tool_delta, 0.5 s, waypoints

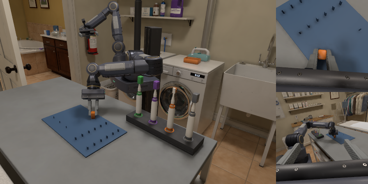R -364 168 1457, 41 7 -91, -91 8 -41, 110. L -210 470 802, 5 83 -55, -100 0 -8, 19. Base. Camera 502, 1 40 92, 100 -3 0

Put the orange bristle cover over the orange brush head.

R500500500500500500500 L560471432493499511498
